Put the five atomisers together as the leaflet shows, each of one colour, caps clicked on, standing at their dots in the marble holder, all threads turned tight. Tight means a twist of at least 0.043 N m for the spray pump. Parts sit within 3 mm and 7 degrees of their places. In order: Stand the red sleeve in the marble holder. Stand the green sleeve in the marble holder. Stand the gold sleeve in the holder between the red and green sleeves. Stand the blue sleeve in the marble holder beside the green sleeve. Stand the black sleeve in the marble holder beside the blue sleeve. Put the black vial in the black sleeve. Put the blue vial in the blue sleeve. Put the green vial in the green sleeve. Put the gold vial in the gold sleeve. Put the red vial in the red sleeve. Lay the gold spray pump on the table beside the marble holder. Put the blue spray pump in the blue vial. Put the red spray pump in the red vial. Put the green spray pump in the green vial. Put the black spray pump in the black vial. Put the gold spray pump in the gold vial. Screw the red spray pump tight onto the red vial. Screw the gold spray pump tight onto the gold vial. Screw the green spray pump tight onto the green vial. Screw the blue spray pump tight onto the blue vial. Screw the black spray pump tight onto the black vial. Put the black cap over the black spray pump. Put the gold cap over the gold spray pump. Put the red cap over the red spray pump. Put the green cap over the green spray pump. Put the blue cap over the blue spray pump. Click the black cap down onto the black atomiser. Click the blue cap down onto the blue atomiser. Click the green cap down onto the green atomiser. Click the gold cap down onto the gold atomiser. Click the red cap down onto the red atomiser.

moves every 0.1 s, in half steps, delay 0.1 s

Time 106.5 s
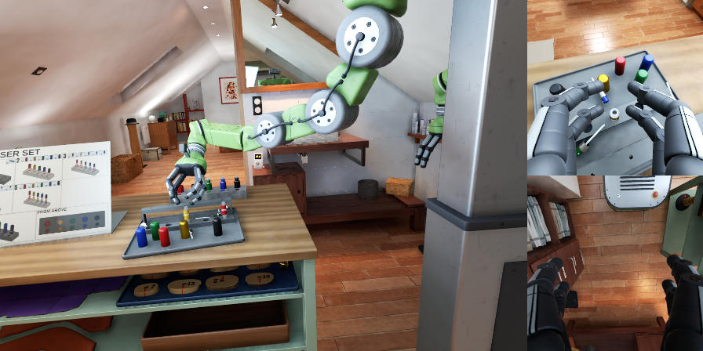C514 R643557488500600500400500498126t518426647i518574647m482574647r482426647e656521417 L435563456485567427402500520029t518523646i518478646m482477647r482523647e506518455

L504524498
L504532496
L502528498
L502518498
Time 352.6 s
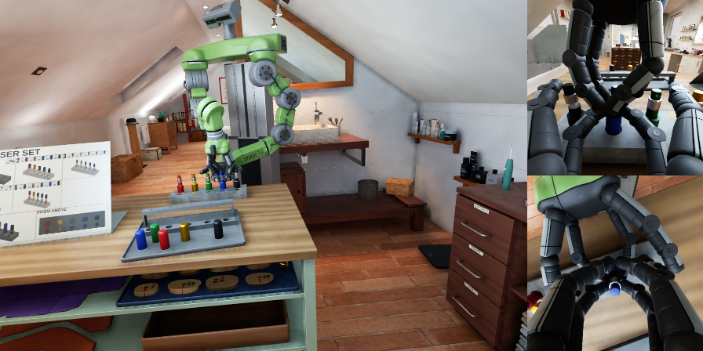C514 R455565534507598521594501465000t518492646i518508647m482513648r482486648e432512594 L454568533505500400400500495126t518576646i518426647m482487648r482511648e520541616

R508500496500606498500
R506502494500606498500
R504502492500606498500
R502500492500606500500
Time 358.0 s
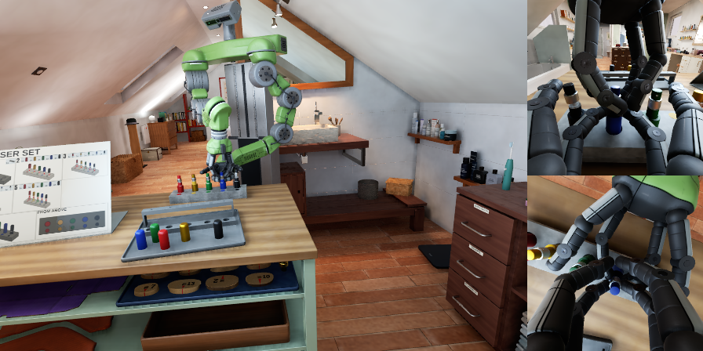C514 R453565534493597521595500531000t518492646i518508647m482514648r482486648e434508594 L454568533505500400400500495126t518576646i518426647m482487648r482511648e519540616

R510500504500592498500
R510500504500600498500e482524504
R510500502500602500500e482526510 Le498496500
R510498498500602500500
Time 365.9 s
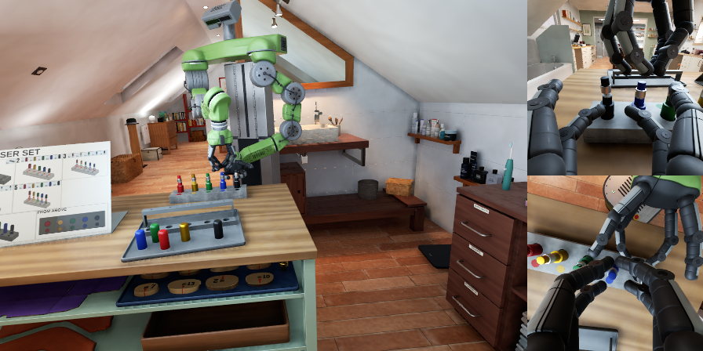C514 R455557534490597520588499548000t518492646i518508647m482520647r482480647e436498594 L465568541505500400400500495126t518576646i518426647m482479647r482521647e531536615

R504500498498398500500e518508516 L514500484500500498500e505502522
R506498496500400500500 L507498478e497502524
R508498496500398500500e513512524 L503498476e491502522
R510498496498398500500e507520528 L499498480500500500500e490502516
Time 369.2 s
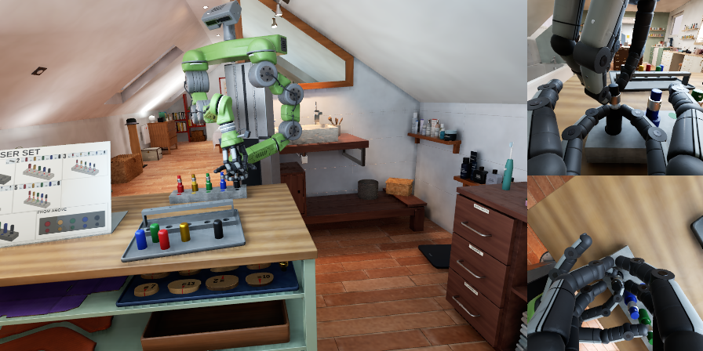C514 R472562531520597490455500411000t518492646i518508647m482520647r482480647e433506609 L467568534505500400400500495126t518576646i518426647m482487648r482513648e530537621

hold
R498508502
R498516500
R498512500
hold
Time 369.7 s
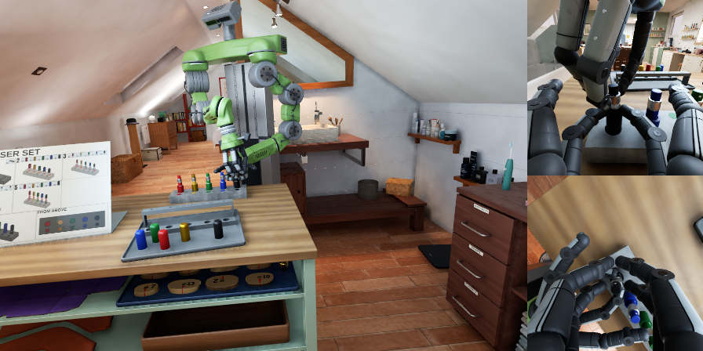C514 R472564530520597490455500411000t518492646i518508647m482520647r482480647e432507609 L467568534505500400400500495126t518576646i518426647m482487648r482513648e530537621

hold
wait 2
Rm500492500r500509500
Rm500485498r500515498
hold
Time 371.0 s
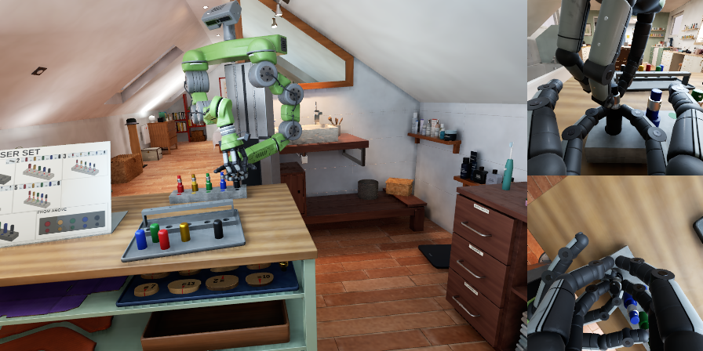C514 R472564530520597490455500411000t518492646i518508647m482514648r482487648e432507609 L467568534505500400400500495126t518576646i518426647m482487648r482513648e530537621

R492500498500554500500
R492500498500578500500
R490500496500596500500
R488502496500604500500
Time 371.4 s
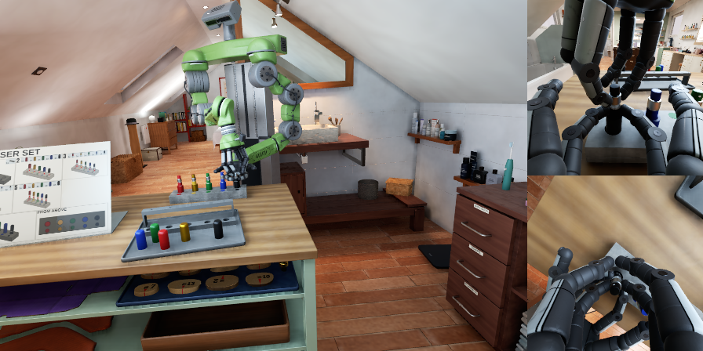C514 R470564529514597482421501439000t518492646i518508647m482514648r482487648e433510611 L467568534505500400400500495126t518576646i518426647m482487648r482513648e530537621

R488502498500608500500
R488500500500608500500
R488500504500608500500
R488502508500608500500
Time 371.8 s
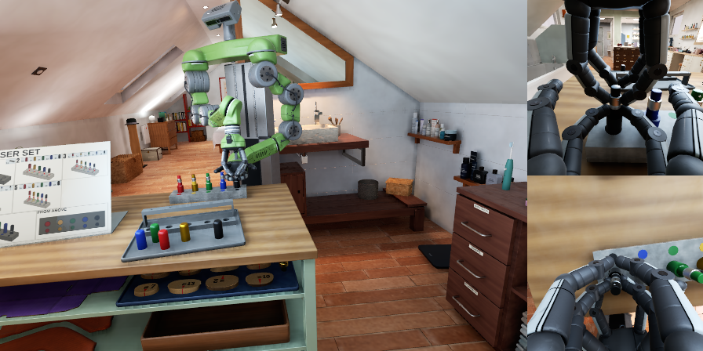C514 R467565528495598479403501525000t518492646i518508647m482514648r482487648e437512611 L467568534505500400400500495126t518576646i518426647m482487648r482513648e530537621

R488502508500608502500
R488500510500606502500
R490500512500606500500
R494500514500608500500
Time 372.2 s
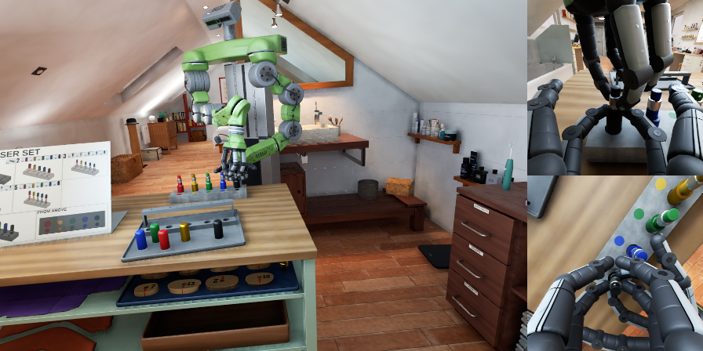C514 R464565530482597487443500582000t518492646i518508647m482514648r482487648e440511607 L467568534505500400400500495126t518576646i518426647m482487648r482513648e530537621

R496500516500608500500
R498500516500606500500
R500500516502606500500e505478470
R502500516502606500500
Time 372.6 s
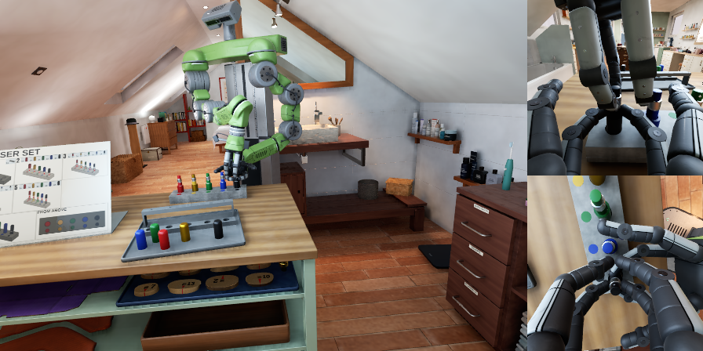C514 R464565533478598504520500598000t518492646i518508647m482513648r482486648e443508601 L467568534505500400400500495126t518576646i518426647m482487648r482513648e531537621

R504500514500608500500
R506500512500606500500
R510500512500606498500
R510500508500606498500
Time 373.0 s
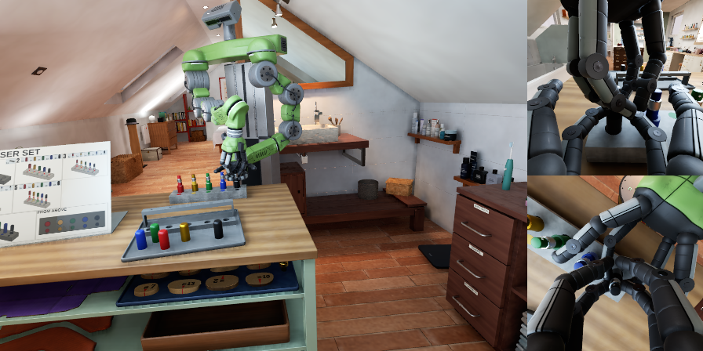C514 R466565536490598520590500544000t518492646i518508647m482513648r482486648e442508595 L467568534505500400400500495126t518576646i518426647m482487648r482513648e530537621

R510500506502606500500
R512500504502608500500
R512500502500608500500
R510500500500606498500
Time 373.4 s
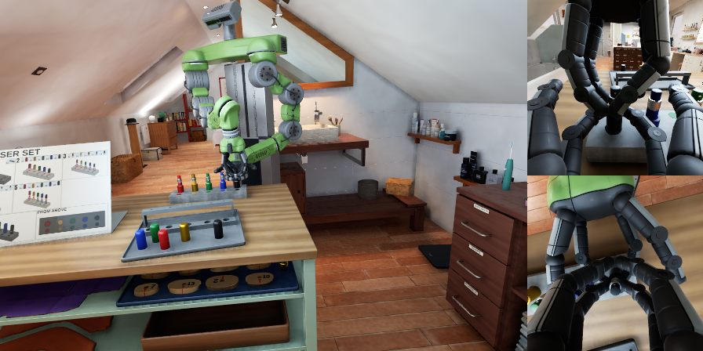C514 R469565536506597522597500475000t518492646i518508647m482514648r482487648e439513594 L467568534505500400400500495126t518576646i518426647m482487648r482513648e530537621

R510500498500606498500
R508500494500606500500
R506500492500606500500
R504500492500608500500
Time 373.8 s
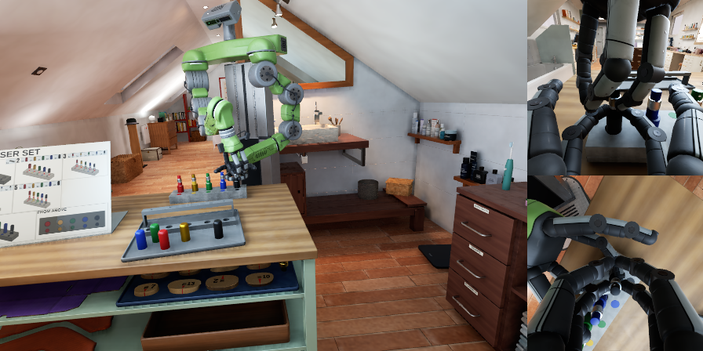C514 R471565534519597511549500413000t518492646i518508647m482514648r482487648e435522597 L467568534505500400400500495126t518576646i518426647m482487648r482513648e531537621

R502500492500606500500
R500498494498586498500
R500500496498564500500
R500500498500536500500
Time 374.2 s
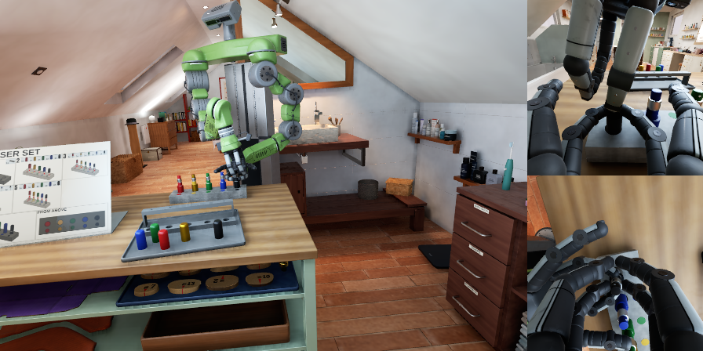C514 R471565532523597496481500402000t518492646i518508647m482514648r482487648e434530603 L467568534505500400400500495126t518576646i518426647m482487648r482513648e531537621

hold
hold
hold
Rm500504500r500495500
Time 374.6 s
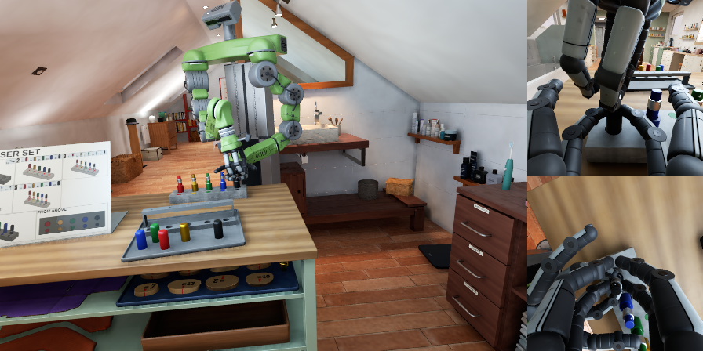C514 R471565531522597494471501404000t518492646i518508647m482514648r482487648e434531603 L467568534505500400400500495126t518576646i518426647m482487648r482513648e530537621

Rm500507500r500490500
Rm500509500r500487500
Rm500508500r500490500
Rm500501500r500499500
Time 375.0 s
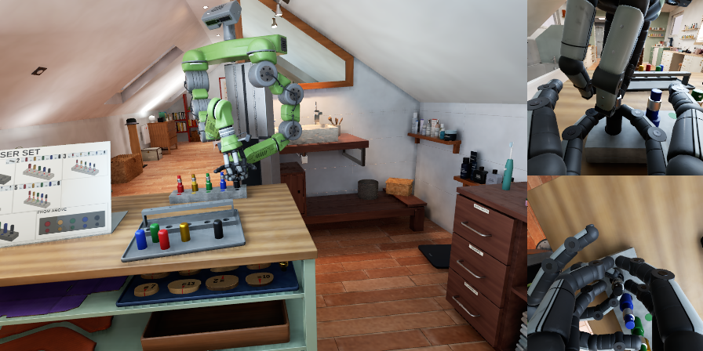C514 R472565531522597494472501404000t518492646i518508647m482521648r482478647e434531604 L467568534505500400400500495126t518576646i518426647m482487648r482513648e530537621

Rm500497499r500504499
hold
hold
hold
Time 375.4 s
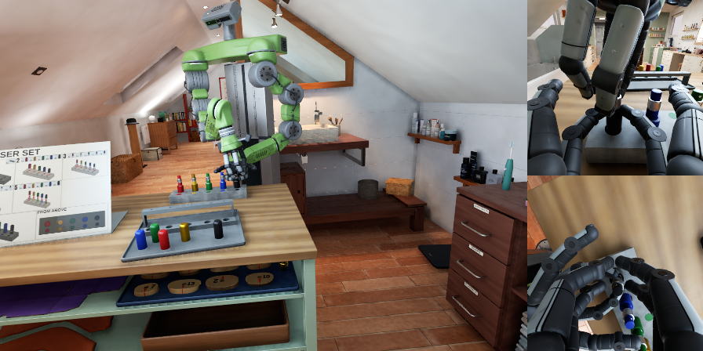C514 R472565531522597494472500404000t518492646i518508647m482520647r482480647e434531604 L467568534505500400400500495126t518576646i518426647m482487648r482513648e530537621

hold
R500498504498476500500
R500498508498450500500
R498498512500424500500
R496498512500404502500
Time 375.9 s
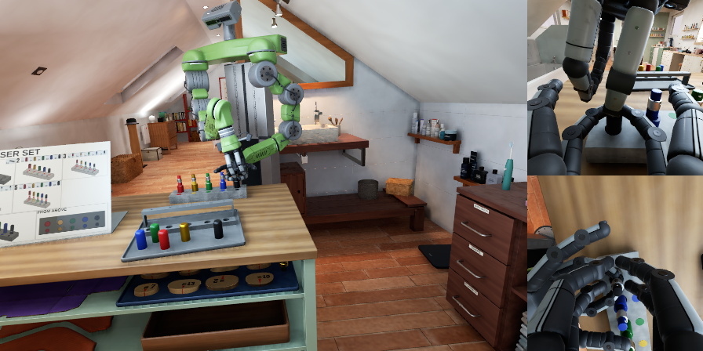C514 R472565532523597499497500400000t518492646i518508647m482520647r482480647e434530603 L467568534505500400400500495126t518576646i518426647m482487648r482513648e530537621

R496498512500394500500
R494498514500392500500
R490498512498392500500
R490498510498392500500e516448482 Le500502500
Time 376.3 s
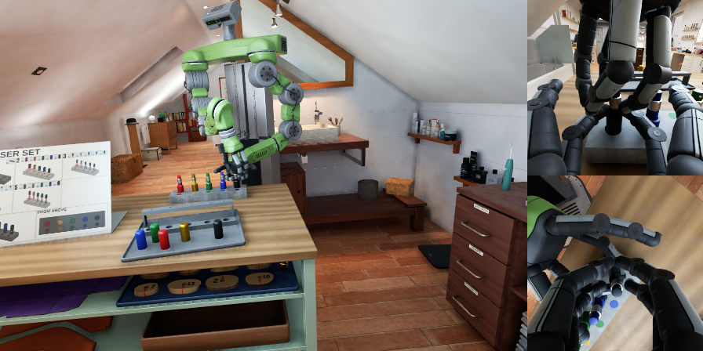C514 R470565535516597515568500427000t518492646i518508647m482520647r482480647e435522597 L467568534505500400400500495126t518576646i518426647m482487648r482513648e530537621

R488496508500392500500
R486498504500392502500
R486500502500392502500
R488496500500392500500
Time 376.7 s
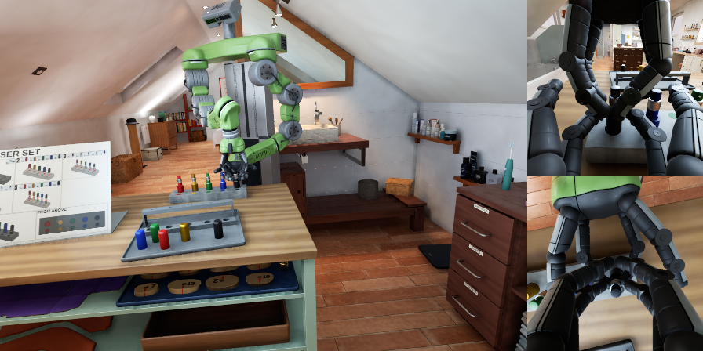C514 R467565536500598522600500499000t518492646i518508647m482520647r482480647e439512594 L467568534505500400400500495126t518576646i518426647m482487648r482513648e530537621

R488498498500392500500
R490498496498392500500
R490498496498392500500
R492500494500394502500
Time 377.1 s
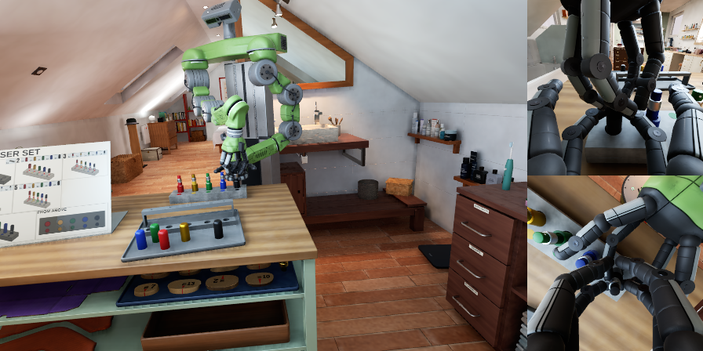C514 R465565535484598515569500572000t518492646i518508647m482520647r482480647e442507595 L467568534505500400400500495126t518576646i518426647m482487648r482513648e530537621

R494498490500394502500
R496498490500394500500
R500498490500392500500
R502498490498392500500
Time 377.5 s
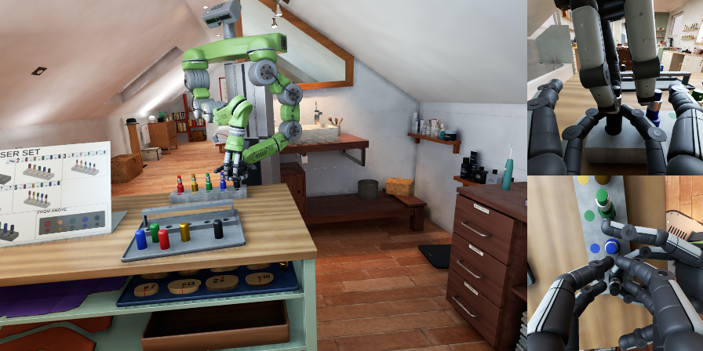C514 R463565531478597497485500599000t518492646i518508647m482520647r482480647e443509602 L467568534505500400400500495126t518576646i518426647m482487648r482513648e530537621

R504498492498394500500
R506500492500394502500
R508498494500392502500
R510498496500392500500
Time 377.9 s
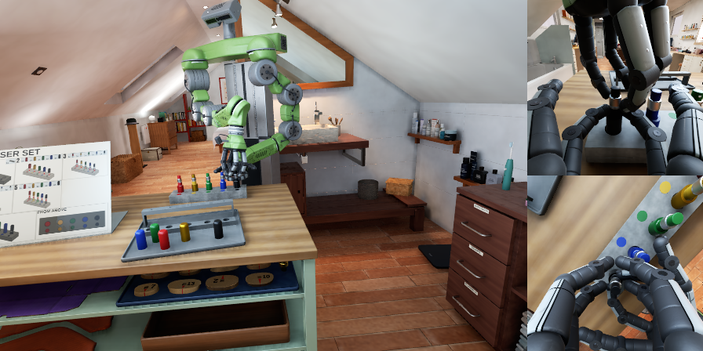C514 R465565529487597481418500558000t518492646i518508647m482520647r482480647e439513609 L467568534505500400400500495126t518576646i518426647m482487648r482513648e530537621

R510498498500394500500
R510500500500394500500
R510500502500394500500
R510498504500392500500
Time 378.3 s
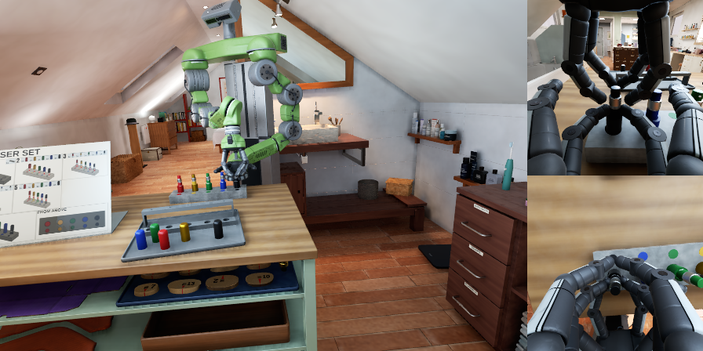C514 R468565528504597478402500481000t518492646i518508647m482520647r482480647e435514612 L467568534505500400400500495126t518576646i518426647m482487648r482513648e530537621

R510498508500392500500
R510500510500396500500
R506498508500414500500
R502496506500436500500
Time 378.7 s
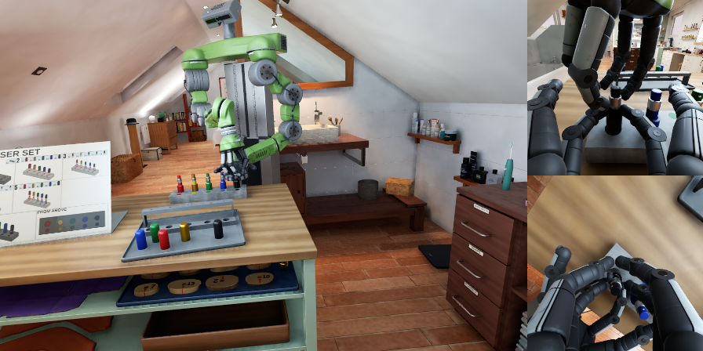C514 R470565529517597485435499424000t518492646i518508647m482520647r482480647e433512611 L467568534505500400400500495126t518576646i518426647m482487648r482513648e530537621

R500498506500464498500
R500500504500488498500
hold
hold
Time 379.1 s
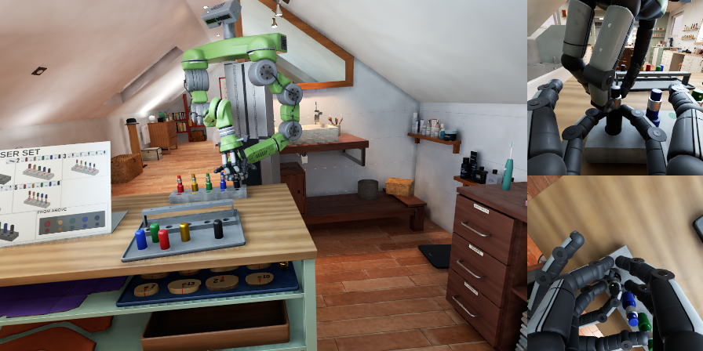C514 R471565530520597489454500411000t518492646i518508647m482520647r482480647e432510609 L467568534505500400400500495126t518576646i518426647m482487648r482513648e530537621

Rm500485497r500515498
hold
hold
Rm500484496r500517495
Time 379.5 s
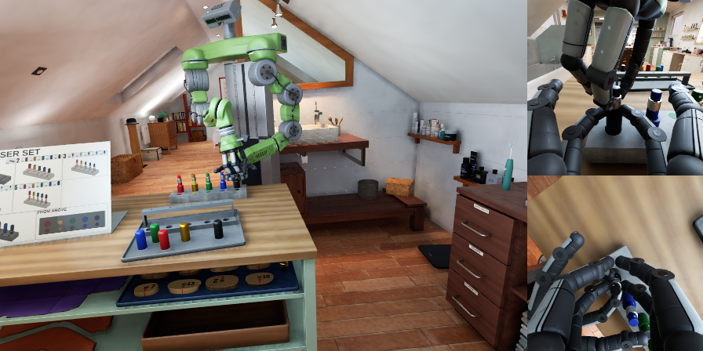C514 R471565530520597489454500411000t518492646i518508647m482514647r482485647e432510609 L467568534505500400400500495126t518576646i518426647m482487648r482513648e530537621

Rm500483495r500518494
hold
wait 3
R498498500500524500500
R496498498500552500500
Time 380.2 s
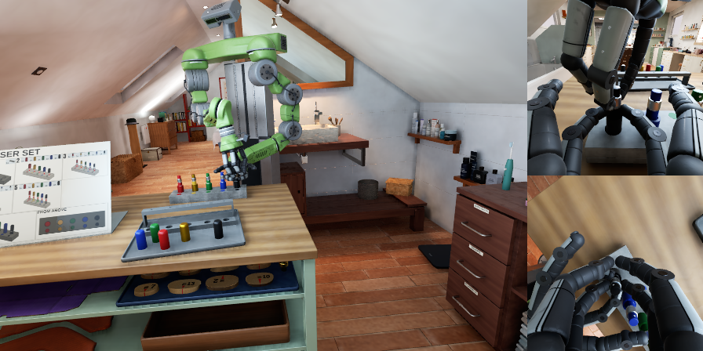C514 R471565530520597488448500415000t518492646i518508647m482513648r482486648e432511609 L467568534505500400400500495126t518576646i518426647m482487648r482513648e530537621

R492500496498578500500
R490500496498598500500
R490500496500606500500
R488500498500606500500
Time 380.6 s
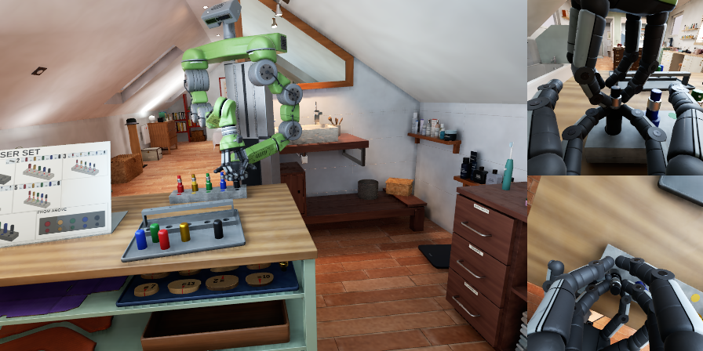C514 R469565528508597479406500466000t518492646i518508647m482513648r482486648e434514612 L467568534505500400400500495126t518576646i518426647m482487648r482513648e530537621

R488500500500608500500
R486500502500608500500
R488500506500608500500
R488500508498608500500
